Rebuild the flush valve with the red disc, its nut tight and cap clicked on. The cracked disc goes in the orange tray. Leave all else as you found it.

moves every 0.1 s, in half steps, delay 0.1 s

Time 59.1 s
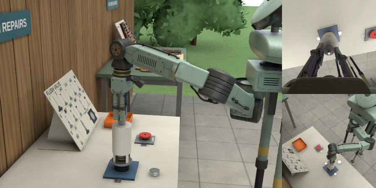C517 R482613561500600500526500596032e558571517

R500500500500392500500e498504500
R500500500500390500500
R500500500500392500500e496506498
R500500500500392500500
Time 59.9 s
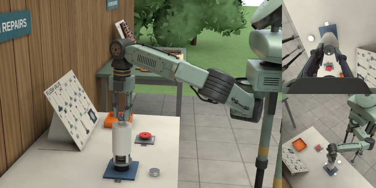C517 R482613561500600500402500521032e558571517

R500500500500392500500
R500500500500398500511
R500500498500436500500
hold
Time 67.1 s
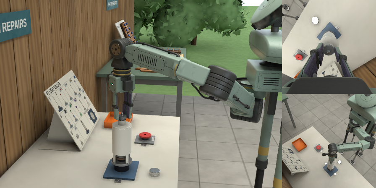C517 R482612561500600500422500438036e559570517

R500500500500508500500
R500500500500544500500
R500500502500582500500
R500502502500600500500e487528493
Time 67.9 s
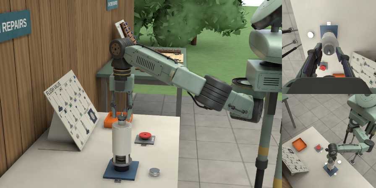C517 R482612561500600501403500523043e555578515

R500500502500604500500e496506500
R500500500500602500500e502494502
R500500500498604500500
R500500500500604500500e502496500
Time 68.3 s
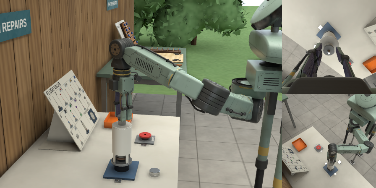C517 R482612561500600500447500585043e554580515

R500500502500604500500e504492500
R502498500500604500500e498502500
R500500500500604500500e502498500
R500502498500606500500e500502500
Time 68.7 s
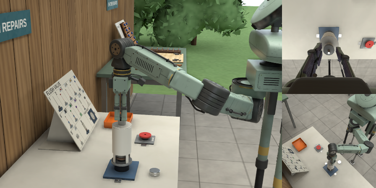C517 R482612562500600500522500597043e554581515

R500500500500606500500e502498500
R500500500500606500500e502496500
R500500500500604500500e498506498
R500500500500602500500e502498500
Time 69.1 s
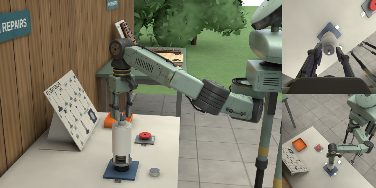C517 R482612561500600500586500552043e554580515

R500500500500604500500e502498500
R500500500500604500500e502504498
R500500500500606500500e504496500
R500500498500604500500e500502500
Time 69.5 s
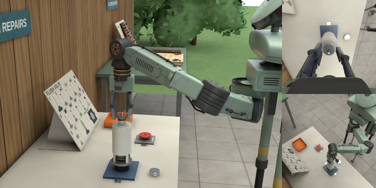C517 R482612561500600500597500477043e554581515

R500498500500604500500e500500500
R500500500500604500500e502496500
R500500500500602500500e498506498
R500500500500602500500e502498500
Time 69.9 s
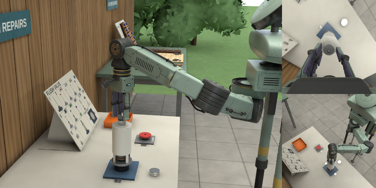C517 R482612561500600500551500414043e554580515

R498502500500598500478e500496502
R500500500500564500500
R500498500500526500500
hold
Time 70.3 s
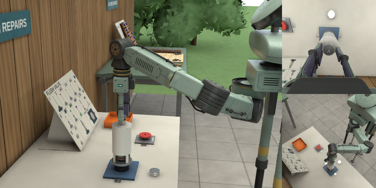C517 R482612561500600500488500401037e554581515

hold
hold
hold
R500500500500456500500e508486501
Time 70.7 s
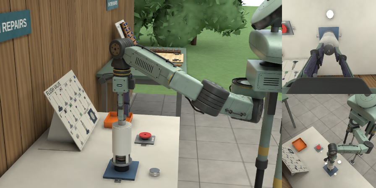C517 R482612561500600500485500401032e553581515

R500500500500412500500
R500500500500396500500e514472502
R500500500500396500500e517468504
R500500500500394500500e517468506
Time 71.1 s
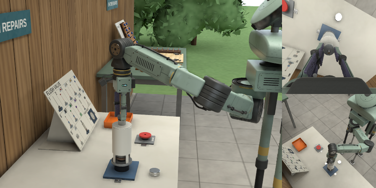C517 R482612561500600500536500407032e555577516

R500500500500398500500
R500500500500394500500e506490501
R500500500500396500500
R500500500500396500500e502498500
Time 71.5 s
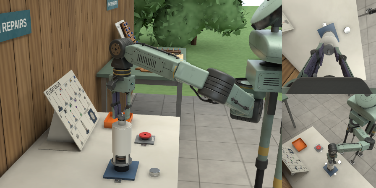C517 R482612561500600500592500460032e558572517

R500500500500396500500
R500500500500396500500e498504498
R500500500500394500500
R500500500500394500500e500496502
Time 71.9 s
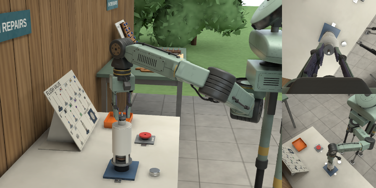C517 R482612561500600500593500537032e558572517

R500500500500398500500e500506498
R500500500500394500500
R500500500500394500500e498502500
R500500500500396500500
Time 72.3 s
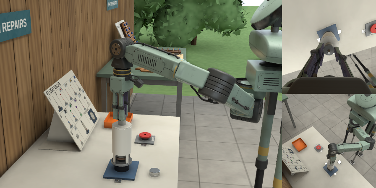C517 R482612561500600500538500592032e558571517

R500500498500394498500e496504500
R500500498500396498500
R500500498500394500500e498500500
R500500500500394500500
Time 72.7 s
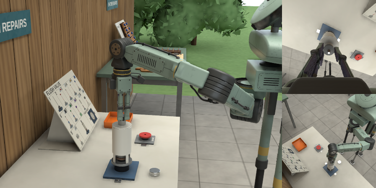C517 R482612561500600500462500592032e558572517

R500500498500396500500e496504500
R500500498500394500500e496506498
R500500498500394498500
R500500498500396500500e498500500
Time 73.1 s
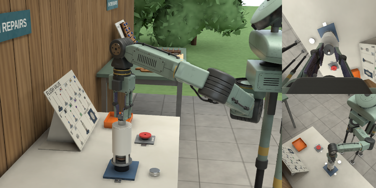C517 R482612561500600500407500537032e558572517

R500500498500394500500
R500500498500394498500
R500500498500402498511e513468513
R500500498500440500500
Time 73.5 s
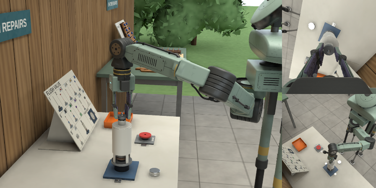C517 R482612561500600500408500460032e559570517

R500500498500478500500
hold
hold
hold
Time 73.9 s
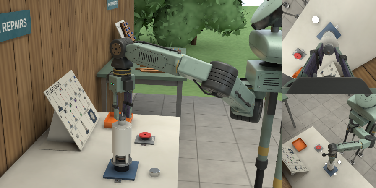C517 R482612561500600500423500436037e560567518

R500500502500508500500
R500500502500546500500
R500500502500586500500e487528491
R500502500500604500500
